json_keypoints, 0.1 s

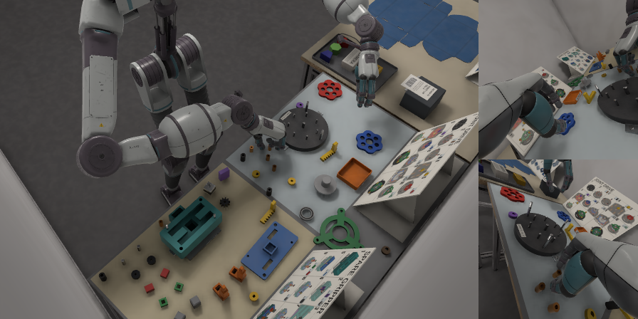R 466 53 872, 2 3 -100, 69 72 3, 18, tips 21 32 153, 23 85 155, 9 54 93. L 569 389 968, 35 -32 -88, -66 58 -47, 30, tips 21 -33 153, 30 -83 155, 6 -83 155. Base. Camera 1111 -699 2249, -41 38 -83, 65 76 3
{"right": {"points": [464.1, 49.4, 992.1, 453.3, 39.5, 871.5, 479.3, 66.6, 872.8], "thumb": [21.3, 31.8, 153.5], "index": [22.6, 85.1, 154.8], "middle": [8.6, 54.4, 93.3]}, "left": {"points": [526.7, 426.7, 1073.5, 552.5, 403.1, 956.0, 585.3, 374.0, 979.7], "thumb": [21.3, -32.9, 153.4], "index": [29.6, -83.3, 154.7], "middle": [5.8, -82.9, 154.7]}, "base": [0.0, 0.0, 0.000]}

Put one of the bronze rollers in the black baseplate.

{"right": {"points": [463.3, 48.8, 998.5, 453.4, 39.6, 877.7, 480.0, 67.3, 879.6], "thumb": [22.0, 30.4, 153.2], "index": [22.8, 85.1, 154.3], "middle": [8.2, 54.4, 93.3]}, "left": {"points": [527.3, 426.8, 1074.8, 553.3, 403.2, 957.4, 586.1, 374.1, 981.1], "thumb": [21.3, -32.1, 153.3], "index": [29.6, -83.5, 154.7], "middle": [5.7, -82.8, 154.6]}, "base": [0.0, -0.2, 0.000]}
